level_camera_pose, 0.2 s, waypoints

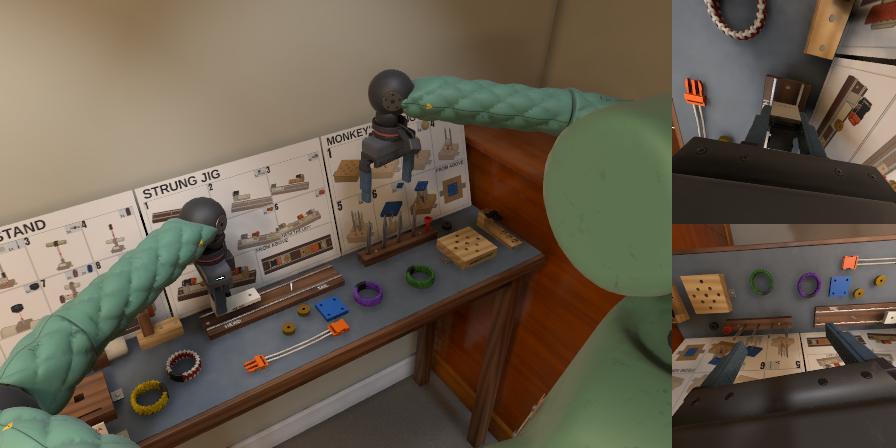R 98 625 1005, 0 100 0, -76 0 -65, 110. L -262 806 848, -1 100 0, -50 0 87, 35. Camera 871, -1 58 81, 100 2 0
R525656501500600500424500435110 L435701462499600500450500587035

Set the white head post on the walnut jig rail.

L435704462499600500449500586025
